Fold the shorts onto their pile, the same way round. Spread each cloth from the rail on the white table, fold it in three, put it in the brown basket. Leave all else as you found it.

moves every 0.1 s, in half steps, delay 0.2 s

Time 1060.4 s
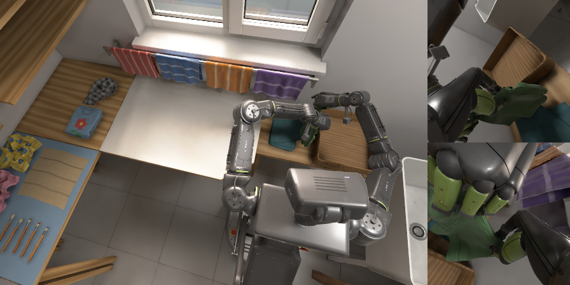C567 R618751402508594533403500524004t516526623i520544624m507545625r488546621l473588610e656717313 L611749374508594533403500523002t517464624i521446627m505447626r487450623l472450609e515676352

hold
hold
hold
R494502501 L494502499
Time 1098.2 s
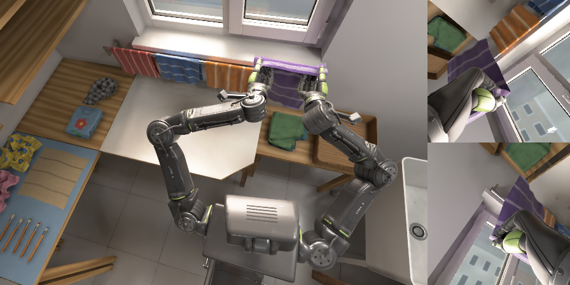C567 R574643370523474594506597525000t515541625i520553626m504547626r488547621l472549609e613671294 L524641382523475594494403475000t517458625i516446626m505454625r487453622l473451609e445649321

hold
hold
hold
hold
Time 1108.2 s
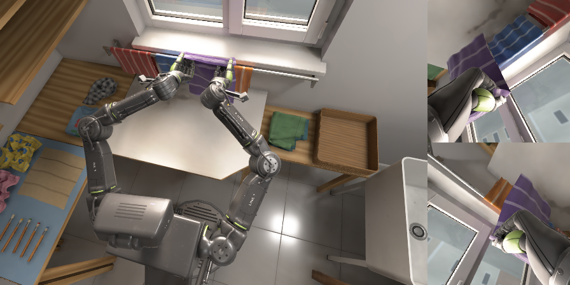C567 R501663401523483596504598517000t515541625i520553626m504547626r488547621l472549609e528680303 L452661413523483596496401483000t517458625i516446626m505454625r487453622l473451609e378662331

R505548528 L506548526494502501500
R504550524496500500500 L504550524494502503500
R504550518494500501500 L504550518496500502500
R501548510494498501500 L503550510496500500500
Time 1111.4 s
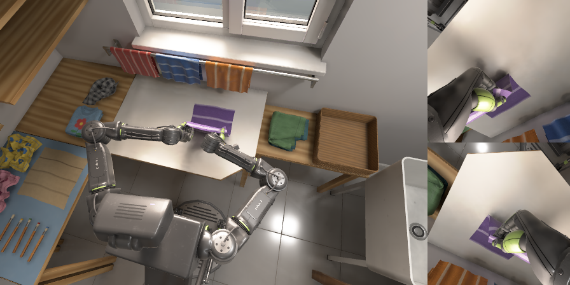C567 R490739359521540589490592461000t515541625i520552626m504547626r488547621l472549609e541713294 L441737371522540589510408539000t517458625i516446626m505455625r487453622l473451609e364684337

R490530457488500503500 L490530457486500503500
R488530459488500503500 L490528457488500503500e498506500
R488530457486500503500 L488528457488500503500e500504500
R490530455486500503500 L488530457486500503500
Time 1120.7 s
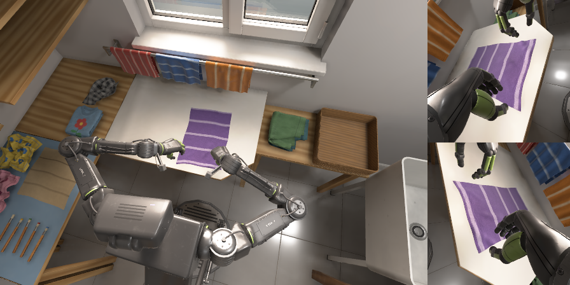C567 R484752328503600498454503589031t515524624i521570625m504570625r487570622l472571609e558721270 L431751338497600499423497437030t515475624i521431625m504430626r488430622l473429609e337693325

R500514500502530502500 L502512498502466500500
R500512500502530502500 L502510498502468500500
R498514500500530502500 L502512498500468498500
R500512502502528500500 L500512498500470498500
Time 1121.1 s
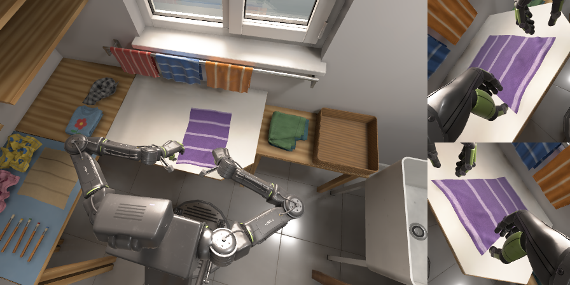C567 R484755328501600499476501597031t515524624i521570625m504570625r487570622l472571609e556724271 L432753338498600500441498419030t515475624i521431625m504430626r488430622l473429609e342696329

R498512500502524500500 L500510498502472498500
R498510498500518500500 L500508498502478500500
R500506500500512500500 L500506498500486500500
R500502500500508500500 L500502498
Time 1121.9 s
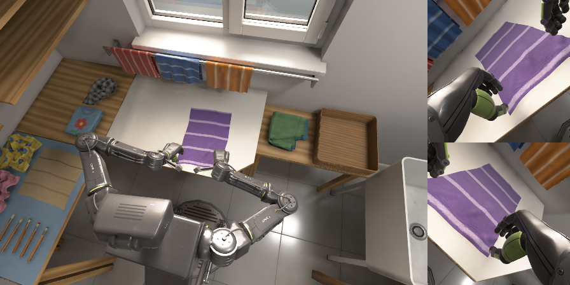C567 R484759329500600500498500600031t515524624i521570625m504570625r487570622l472571609e553728274 L432757338500600499462499407030t515475624i521431625m504430626r488430622l473429609e348699332

hold
hold
L500500498
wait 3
R500502498 L500502498
R498506500 L500506498
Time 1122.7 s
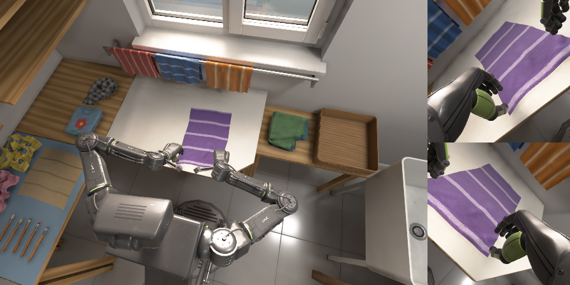C567 R484758329500600500498500600031t515524624i521570625m504570625r487570622l472571609e553728274 L432757338500600499462499407030t515475624i521431625m504430626r488430622l473429609e348699332

R498512500 L500510498
R498516498 L500512498
R498518498 L500516498
R498518500 L500516498
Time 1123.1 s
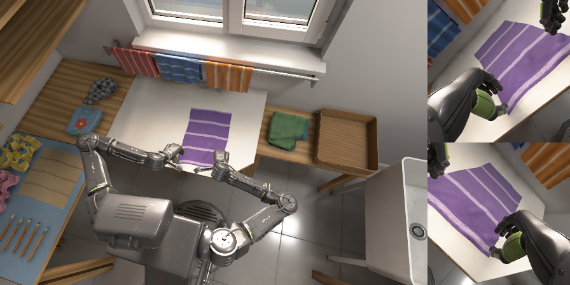C567 R484761329500600500498500600031t515524624i521570625m504570625r487570622l472571609e553729273 L432759338500600499462499407030t515475624i521431625m504430626r488430622l473429609e348701332

R498518500 L500516498
R498516500 L500514498e506502501
R498512500 L500510498
R498506500 L500506498
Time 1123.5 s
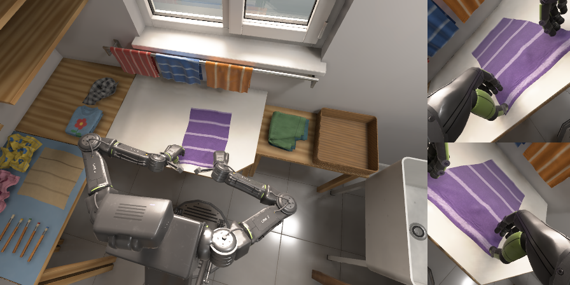C567 R484765329500600500498500600031t515524624i521570625m504570625r487570622l472571609e552731272 L432763338500600499462499407030t515475624i521431625m504430626r488430622l473429609e348703332

R498502498 L500504498
hold
hold
Rm500499500
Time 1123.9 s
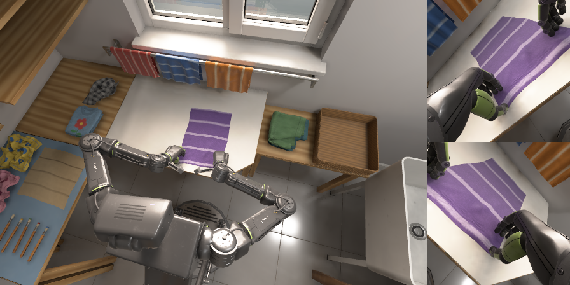C567 R483766330500600500498500600031t515524624i521570625m504570625r487570622l472571609e552732272 L432765338500600500462499407030t515475624i521431625m504430626r488430622l473429609e349703332

hold
L500500498
R500502498 L500502498
Rt501501501m501500500 L500504498
R500504498 L500504500
L500504500
R500504498 L500504498
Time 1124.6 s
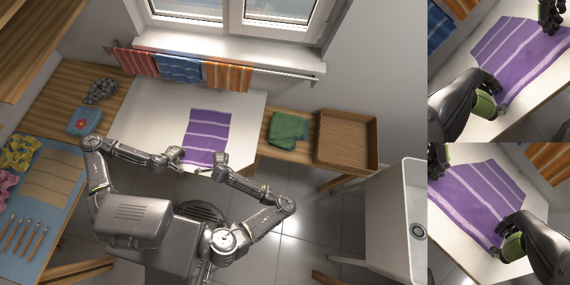C567 R483766330500600500498500600030t515524624i521570625m504569625r487570622l472571609e552732272 L432765338500600499462499407030t515475624i521431625m504430626r488430622l473429609e349704332

Rt501500500m499500500 L500506498
R500502500
Rt501499500
L498504498
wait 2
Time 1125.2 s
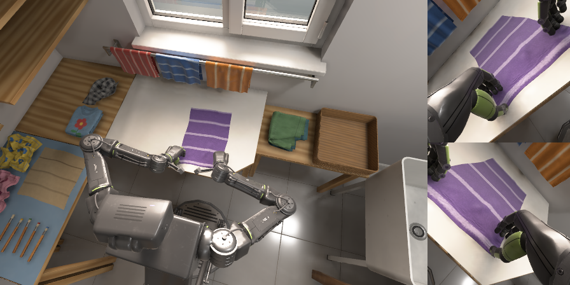C567 R483766330500600500498500600030t515524625i521570625m504569625r487570622l472571609e552732272 L432766338500600500462500407030t515476624i521431625m504431625r488430622l473429609e349704332

Rt501506500i500496500m500495500r500495500l500495500 Lt500496500i500503500m500504500r500506500l500505500
R500504500 L500504500
R498504504t500506500i500496500r500494500l501495500 L500504502t500495500i500503500m500504500r500506500l500505500
R501502506t500505500i500495500m500495500r500494500l501495500 L502504504t500495500i500503500m500504500r500506500l500504500
R501502506t500505500m500495500r500495500l500495500 L503504506i500503500m500504500r500506500l500504500
R501504508t500505500i500495500m500495500r500494500l500495500 L503504506t500496500i500503500m500504500r500506500l500504500
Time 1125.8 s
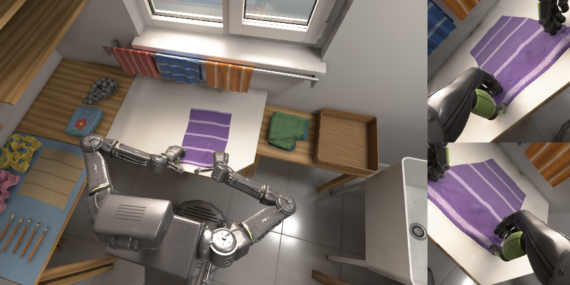C567 R483766330500600500498500600021t515529625i521566625m504564625r487565622l472567609e552732273 L432766338500600500462500407024t515473624i521433625m504435625r488436622l473433609e349704332

R501504508t500506500i500495500m500495500r500494500l500495500 L501504506t500495500i500503500m500504500r500506500l500504500
R501502506t500506500i500495500m500495500r500494500l500495500 L501502506t500495500i500503501m500504501r500506500l500504500
R501502506t500506500i500495500m500495500r500494500l500495500 L501502506t500495500i500503501m500504501r500506500l500504500
R503502506t500506500i500495500m500495500r500494500l500495500 L503504506t500494500i500504500m500505500r500506499l500504500
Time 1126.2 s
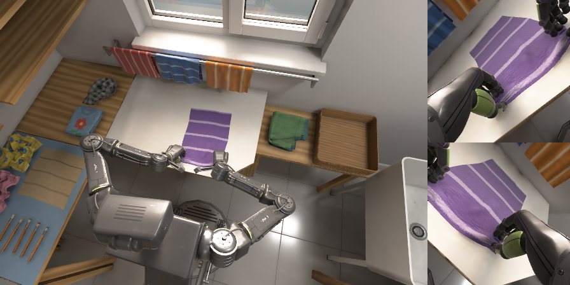C567 R483766331500600500498500600009t515535625i521559625m504558625r487556622l472560609e551732273 L433766340500600499462499407014t515469625i521438625m504440625r487444622l473439609e349704332

R503504506t500506500i500495500m500495500r500494500l500495500 L500504504t501494500i501505500m500505500r500506499l500504500
Rt500508500i500494500m500494500r500495499l500495500 L500504502t501494500i501505500m500505500l500504500
R500504502t501503499i500493499m500494499l500495500 Lt501494500i500505500m500505500r500502500l500504500
Ri500492498m501494499 Lt500493500i500505500m500506500l500504500
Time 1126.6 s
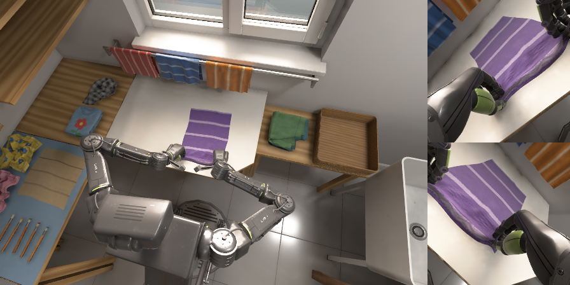C567 R483766332500600500498500600001t514538626i521555626m504553626r487550622l472554609e551732274 L434766341500600500462500407005t514464625i521442625m504445625r487451621l473443609e349704332

R502504500t502517495i499490497m501494498 L498504498t500497499i500505500m500506499l500504500
Rt503528491i498487495m501492496 Li500506499m500501499l500504500
Rt504536486i498483493m501490495 Lt501490497i499504499m500504498
Ri498483493 Lt502479493i499507497m501506497
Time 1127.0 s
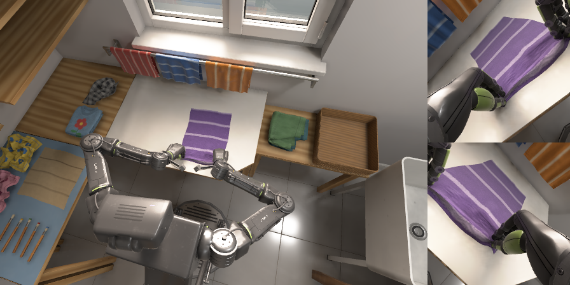C567 R483766333500600500498500600000t514538626i522551626m504550627r487547621l472549609e551732274 L434765341500600500462500407000t515464626i521448626m504449627r487453621l473449609e349704332

Lt503470489i499511495m501509496
L498504498t503468486i499513493m501510495
hold
Li497514494
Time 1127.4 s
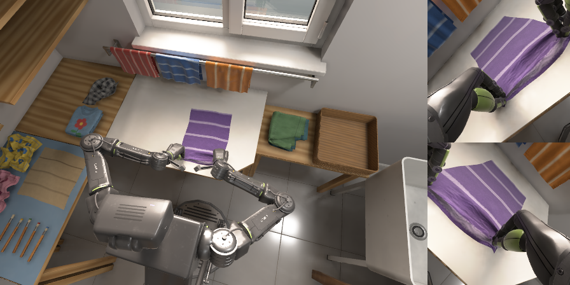C567 R483766333500600500498500600000t515542626i520548625m504550627r487547621l472549609e551732274 L434766341500600500462500407000t515461626i521449626m504448626r487453621l473451609e349704332

hold
hold
Li498516493
hold
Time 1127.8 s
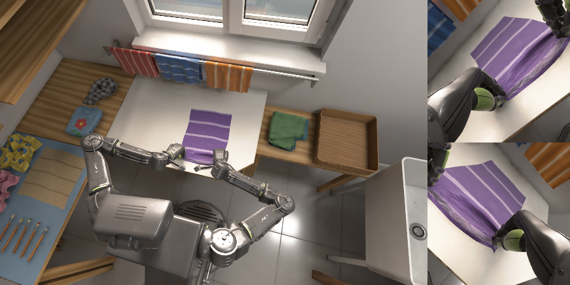C567 R483766333500600500498500600000t515542626i520549625m504550627r487547621l472549609e551732274 L434766341500600500462500408000t515457624i521447626m503449626r487453621l473451609e349704333

R502498500 L496498500t503474488
R502490502 L496492502
R505480506 L497480506
R505470510 L499470510
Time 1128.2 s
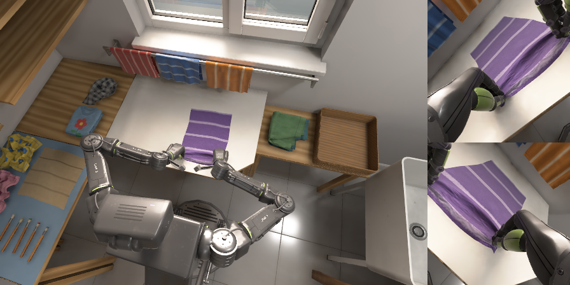C567 R483766333500600500498500600000t512544625i520549625m504547626r487547621l472549609e551732274 L434765341500600500462500408000t515457624i517445626m503449626r487453621l473451609e349704332

R505464514502498500500 L501466514502502500500
R506464518506498499500t505530487 L502464518506502497500
R506464524508500499500 L500466524508500497500
R507466528508500501500t501500499i501501500m500503500r500504500l500504500 L503466528508500497500
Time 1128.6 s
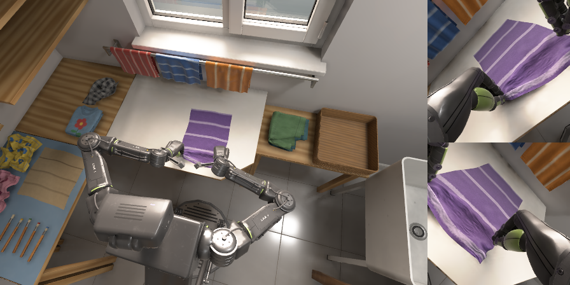C567 R484760336500600501497499600000t513544625i520549625m504547625r487547621l472549609e551729276 L434759344500600501461500408000t515457624i517445626m503449626r487453621l473451609e348700332

R507472529510500501500 L505472532510500495500e498484498
R509478531512500501500t501500499 L505482532510500495500
R507486531512500499500 L503488534512500495500
R507492533512500499500t502504499i500501500 L505492534512500495500
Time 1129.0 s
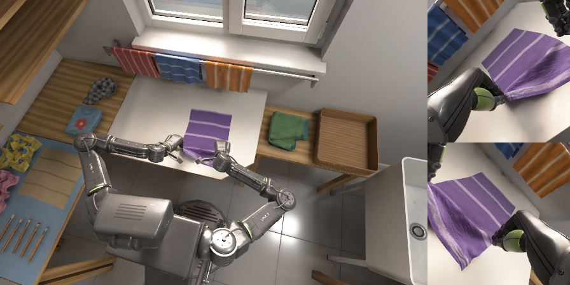C567 R486754342500600507497493600000t514542625i521550625m504549625r487550621l472552609e551727277 L434753350502600506461506408000t515457624i517445626m503449626r487453621l473451609e347698331

R507494533512500501500t502504499 L505494534512500495500
R507496531512502501500 L507494531512500495500
R504498526510500501500t501503499i500502501 L504496526510500497500
R504498518508500499500 L504498518506500497500
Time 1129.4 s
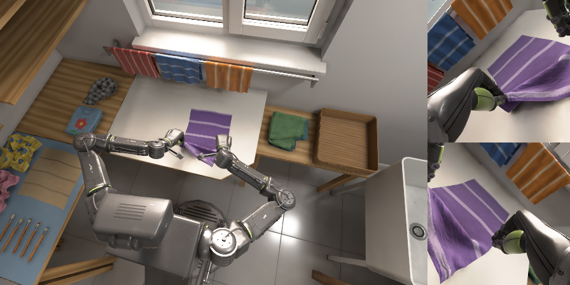C567 R488752351500599516497484599000t513540625i521548625m504550626r487551621l472553609e551727278 L436752360506599515462516409000t515457624i517445626m503449626r487453621l473451609e346699331

R503498510t501504499 L503500508
R500498502t501505499 L500498502
L500498498502500500500
Rt501504499
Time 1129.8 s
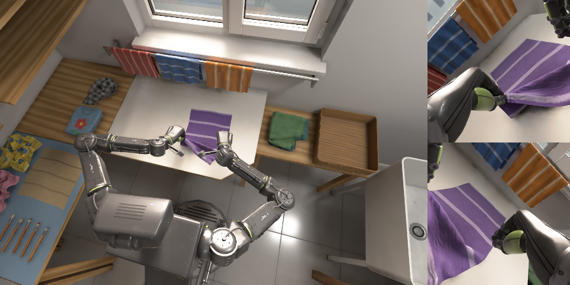C567 R488752355500598521497479598000t514540625i521550626m504550626r487551621l472553609e550728278 L437751363508598519462520410000t515457624i517445626m503449626r487453621l473451609e347699331

Rt501503499 L500498498
hold
hold
hold
Rt501504499
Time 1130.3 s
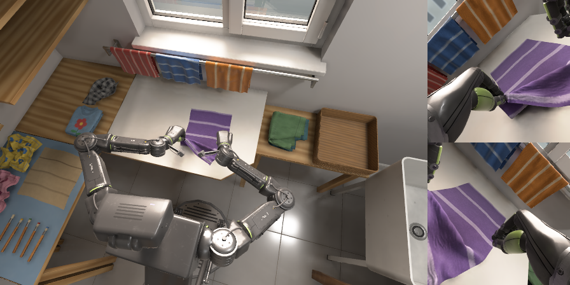C567 R488752355500598521498479598000t514541625i521551626m504550626r487551621l472553609e550728278 L437751363508598519462521410000t515457624i517445626m503449626r487453621l473451609e347699331

hold
hold
Rt502504499i500499499
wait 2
Rt501503499i500501500
Rt501503499i500502500
R498498496500496500500t501500499i501505501m500503500r500503501l500503500
R495496492498492500500t501489500i501515502m499514501r500513502l499510501
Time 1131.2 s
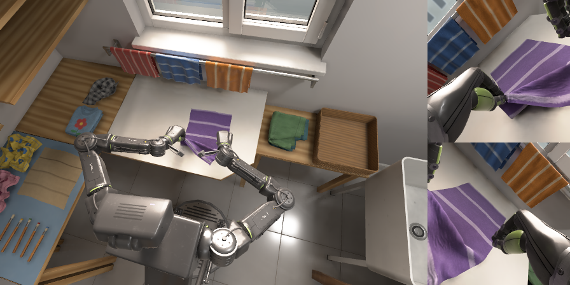C567 R488752355500598521498479598000t513540625i521549625m504550626r487551621l472553609e550728278 L437751363508598519462521410000t515457624i517445626m503449626r487453621l473451609e347699331

R493494487496488500500t501479500i501525502m500523501r500518501l499519501
R489492485496484498500t501477499i500525500m500518499r500521500l500521500
R484494481496478498500t500485499i499517498m500514499e510484497
R482494480494474499500t500493499r500509499l501509499
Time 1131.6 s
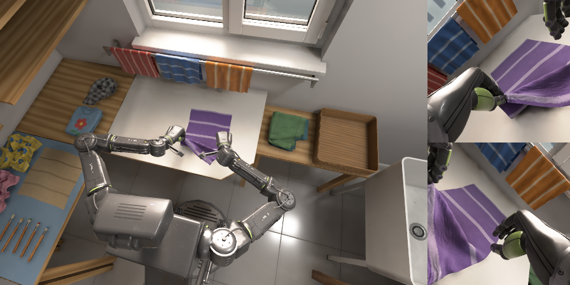C567 R487751352499598518489482598032t514523625i522570627m504570626r487569623l471571610e551727277 L437751363508598519462521410000t515457624i517445626m503449626r487453621l473451609e347699331

R480494478492474499500i499502499m500505500
R478494478492474499500t501500500
R478496478492474499500
R478498478494474499500
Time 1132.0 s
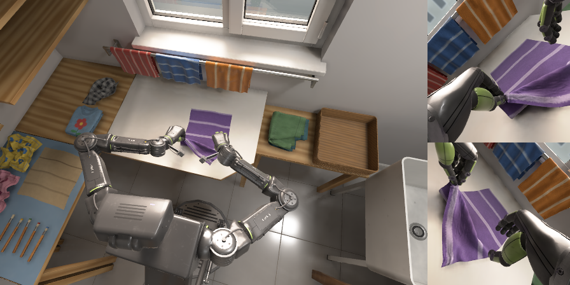C567 R483751348497599513472487595046t514516624i521577625m504577625r487577622l472579609e553724277 L437751363508598519462521410000t515457624i517445626m503449626r487453621l473451609e347699331

R476498478494474499500
R474500478494474499500
R470504477494474499500
R465508473496474496500
